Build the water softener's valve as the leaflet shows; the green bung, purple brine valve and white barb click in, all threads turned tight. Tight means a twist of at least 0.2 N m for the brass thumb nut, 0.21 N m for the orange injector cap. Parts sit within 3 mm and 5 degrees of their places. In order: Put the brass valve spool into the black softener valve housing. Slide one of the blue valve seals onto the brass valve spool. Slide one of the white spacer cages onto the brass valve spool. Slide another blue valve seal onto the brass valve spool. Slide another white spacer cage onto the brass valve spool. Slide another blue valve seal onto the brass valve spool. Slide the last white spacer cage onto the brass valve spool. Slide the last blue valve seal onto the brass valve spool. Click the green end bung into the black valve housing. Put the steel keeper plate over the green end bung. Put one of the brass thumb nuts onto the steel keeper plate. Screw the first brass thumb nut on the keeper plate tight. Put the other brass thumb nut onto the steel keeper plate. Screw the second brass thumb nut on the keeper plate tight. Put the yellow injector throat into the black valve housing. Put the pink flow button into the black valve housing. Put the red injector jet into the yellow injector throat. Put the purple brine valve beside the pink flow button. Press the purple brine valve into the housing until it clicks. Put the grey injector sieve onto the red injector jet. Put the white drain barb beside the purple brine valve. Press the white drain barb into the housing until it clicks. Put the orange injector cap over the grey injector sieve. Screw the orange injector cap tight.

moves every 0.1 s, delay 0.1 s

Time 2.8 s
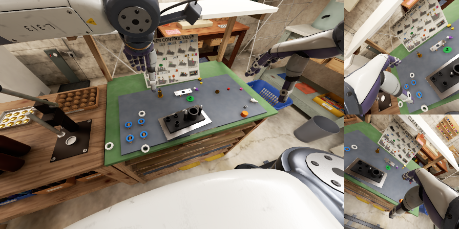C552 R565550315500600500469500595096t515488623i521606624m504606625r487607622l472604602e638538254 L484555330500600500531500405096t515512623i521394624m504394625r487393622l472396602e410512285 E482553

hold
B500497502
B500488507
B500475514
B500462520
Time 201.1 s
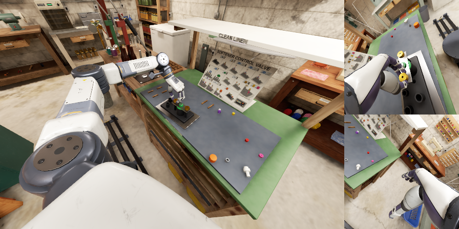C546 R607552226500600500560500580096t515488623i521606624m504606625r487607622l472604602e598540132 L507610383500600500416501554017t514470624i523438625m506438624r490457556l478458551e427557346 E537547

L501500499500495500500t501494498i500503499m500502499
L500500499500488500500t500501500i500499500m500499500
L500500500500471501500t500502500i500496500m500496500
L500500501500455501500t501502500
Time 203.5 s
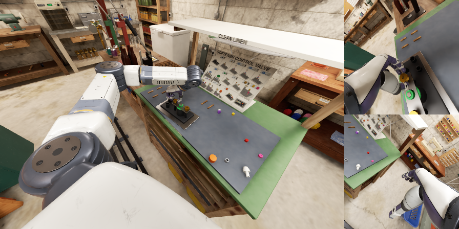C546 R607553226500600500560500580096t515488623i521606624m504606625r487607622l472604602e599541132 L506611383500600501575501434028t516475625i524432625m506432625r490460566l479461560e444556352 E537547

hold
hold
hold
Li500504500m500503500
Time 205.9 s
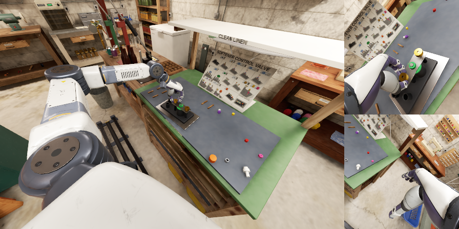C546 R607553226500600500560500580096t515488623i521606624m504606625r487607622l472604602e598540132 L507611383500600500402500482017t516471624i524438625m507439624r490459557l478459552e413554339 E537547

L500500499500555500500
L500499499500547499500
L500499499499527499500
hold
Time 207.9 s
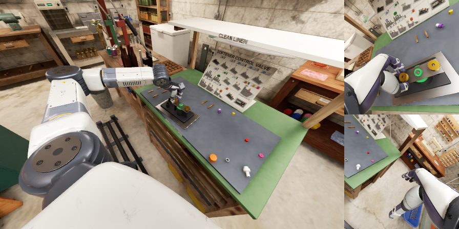C546 R607552226500600500560500580096t515488623i521606624m504606625r487607622l472604602e599540132 L507610383500600499441499419028t515475624i524432625m506432625r490460562l478461557e414555340 E537547

L500500501500439501500r500500502
L500500500500438501500r500500502e555502523
L500500499500439501500t500499500r500500502
L500500499500440501500e552500515
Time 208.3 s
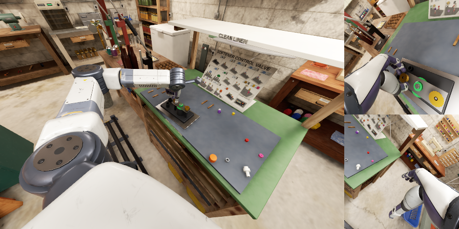C546 R607552226500600500560500580096t515488623i521606624m504606625r487607622l472604602e599540132 L506610383501600500525500403029t515476624i524432625m506432625r490460565l478461559e429557347 E537547

L500500499499457502500e539495510
L500500499499479502500
hold
hold
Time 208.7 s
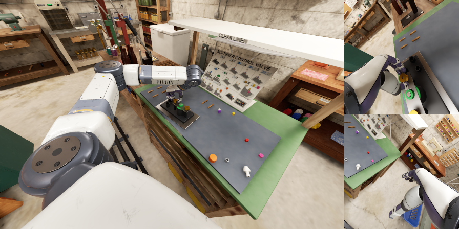C546 R607552226500600500560500580096t515488623i521606624m504606625r487607622l472604602e599540132 L506610383500600501575500434028t515475624i524432625m506432625r490460566l478461559e444556352 E537547

L499500500
Lt500496500i500505500m500504500
Lt500501500
Li500505500m500504501e499494500
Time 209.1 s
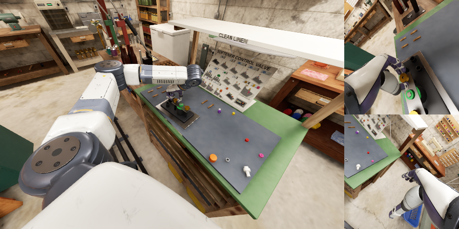C546 R607551226500600500560500580096t515488623i521606624m504606625r487607622l472604602e599540132 L506610383500600500575500434028t515475624i524432625m506432625r490460566l478461559e444556352 E537547

L500500500500501500500i500504500m500504501
L500499500500502500500t499500500i500501500m500502500
L500500500t500492499i499503499m500502499r500500499
L500500500500511500500t501481495i498508497m499506496r500500497l501499498
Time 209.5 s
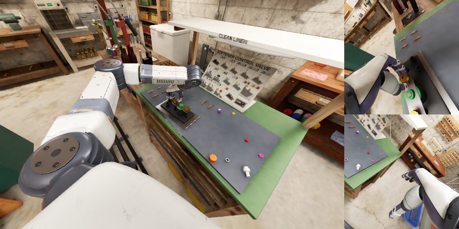C546 R607552226500600500560500580096t515488623i521606624m504606625r487607622l472604602e599540132 L506610383500600500574500433023t515476624i524438625m506438626r490460566l478461559e444555352 E537547

L500500501500532500500t503472491i498513496m499511495
L500500501500551499500t503473491i498513495m499511495r500500497l501500497
L499500501500560499500i498514495m500511495r500500497l500500498
L500500500500562500500t503473490l500500498e447497480
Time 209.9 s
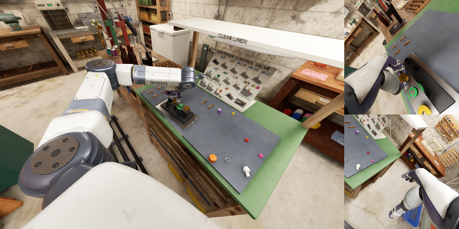C546 R607552226500600500560500580096t515488623i521606624m504606625r487607622l472604602e598540132 L506610383500600500545500410018t515472624i524440625m506439624r490460563l479460557e435554350 E537547

L500500500500562500500r500500497l500500498
L500500500500560500500l501499498
L500500500500554499500r500499497l500499498
L500500500500549499500
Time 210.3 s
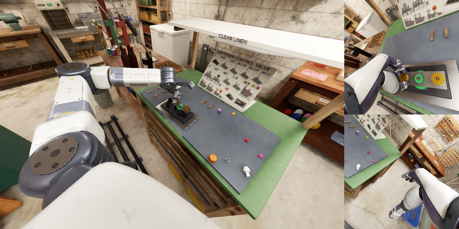C546 R607552226500600500560500580096t515488623i521606624m504606625r487607622l472604602e598540132 L507611383499600500464499407017t515471624i525439625m506439624r490460560l479460555e417554342 E537547

L500500500499546499500t502474491r500499498l500500498
L500500500499544499500
L500500500500542499500
L500500500500542499500r499499499l500499499e506500505
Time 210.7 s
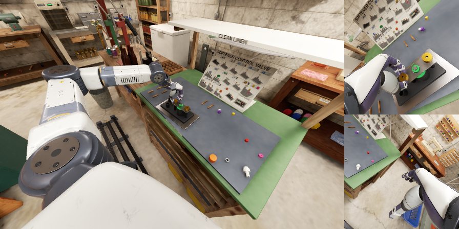C546 R607552226500600500560500580096t515488623i521606624m504606625r487607622l472604602e598540132 L507611383499600500415499447017t515471624i525439625m506439624r490459557l479459552e411554338 E537547

L500500500499543499500
L500500500499544499500e519509511
L500500500499549500500t503474491r500499499
L500500500499555500500
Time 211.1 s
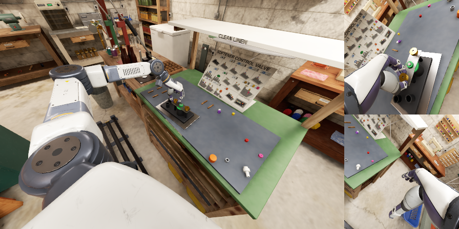C546 R607552226500600500560500580096t515488623i521606624m504606625r487607622l472604602e598540132 L507611383500600500400500502017t514471624i525439625m506439624r490458557l478459551e415555341 E537547

L500500500499542499500
L500500500499521499500
hold
hold
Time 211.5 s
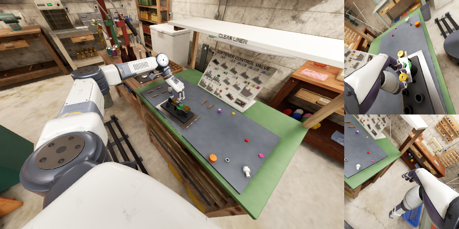C546 R607552226500600500560500580096t515488623i521606624m504606625r487607622l472604602e598540132 L507611383501600500415500553017t515471624i525439625m506439624r490457556l478458551e426559346 E537547

hold
hold
L500500500500496500500t503478492i497513495m499509496
L500500500500488500500t501490498i499505499m500504499
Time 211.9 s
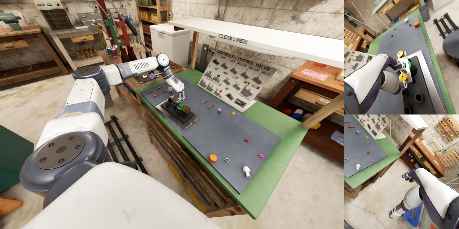C546 R607552226500600500560500580096t515488623i521606624m504606625r487607622l472604602e598540132 L507611383500600500415500553017t514471624i525439625m506439624r490457556l478458551e427559346 E537547

L500500500500471501500t500501500i500499500m500499500
L500500501500455501500t501503500i500497500m500497500
L500500501500449500500t501504500i500495500m500495500
L500500500501452499500
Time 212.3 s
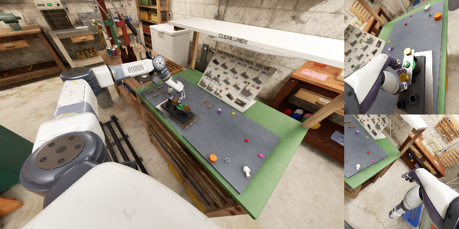C546 R607552226500600500560500580096t515488623i521606624m504606625r487607622l472604602e598540132 L507611383499600500401499512022t514474624i525437625m506436624r490457556l478458551e419558343 E537547

L500500500501455499500t500502500m500498500
L500500500500457500500i500498500m500499500r500502503l500501503
L500500500500458500500t500499500i499498500r500502506e494494497
L500501500500457500500m500499501r500502506
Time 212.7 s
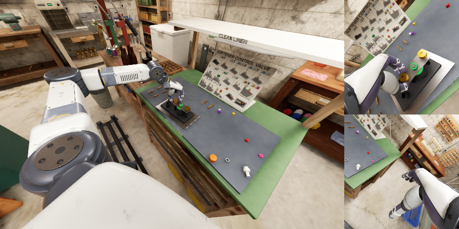C546 R607552226500600500560500580096t515488623i521606624m504606625r487607622l472604602e599540132 L507610383499600500411499453028t514476624i525433625m506433625r490459558l478459553e411556338 E537547

L500500501501454500500r500500503l501502503
L500500501500450500500r500500502l501502503
L500499501500446500500m500499500r500500502l501501503
L500500501500441500500r500500502
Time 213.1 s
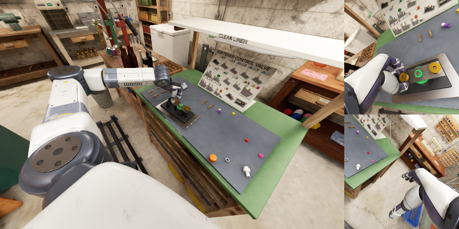C546 R607552226500600500560500580096t515488623i521606624m504606625r487607622l472604602e599540132 L507610383500600499456500410028t515475624i524432625m506432625r490460563l479461557e413555340 E537547

L500500501501439501500r500500502l500500502
L500500500500439501500r500500502
L500501500500439502500t501500500e554506519
L500501499499439502500l500500501e555499516
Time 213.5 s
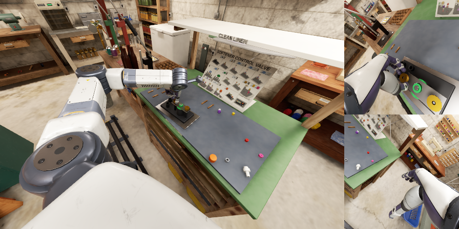C546 R607552226500600500560500580096t515488623i521606624m504606625r487607622l472604602e599540132 L506610383501600500525500403029t514475624i524432625m506431625r490460565l479461559e429558347 E537547

L500500499499457502500t501499500
Le517494504
L499500499499495501500
hold
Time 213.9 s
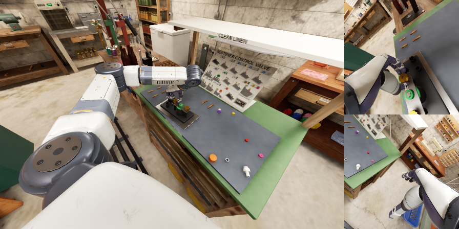C546 R607552226500600500560500580096t515488623i521606624m504606625r487607622l472604602e598540132 L506610383500600500575500433028t515475624i524432625m506431625r490460566l478461559e443557351 E537547

hold
Lt499500500i500505500m500505500
L500501500500501500500
Li500505500m500505500e499497500
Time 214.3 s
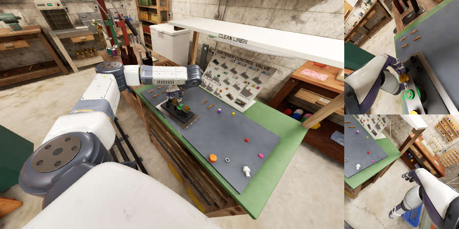C546 R607552226500600500560500580096t515488623i521606624m504606625r487607622l472604602e598540132 L506610383500600500575500434026t515475624i524434626m506434625r490460566l478461559e444557352 E537547

L499500500500501500500t500499500i500501500m500501500
L500499500500502500500t501490498i499504499m500504498r500500499l501499499
L500500500500507500500t502477494i498510497m500509496r500500497l501499498
L500500501500525500500t504467487i497516494m499514493l501500497
